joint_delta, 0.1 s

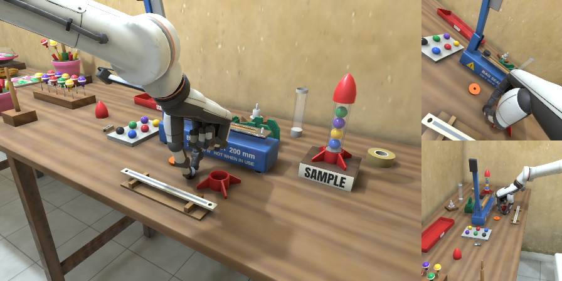R joints 44 3 111 23 49 -76, 518 -294 29, 0 0 -100, 100 -5 0, 2, tips 22 48 176, 23 79 177, 9 63 90, -15 60 80, -31 59 73. Torso joints 262. Base. Camera 59 -600 344, 79 45 -42, 49 -87 0

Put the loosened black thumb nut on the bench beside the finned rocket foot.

R500501501503498499498t500503500i500496499m500499504r500499502l501499502 B500500500
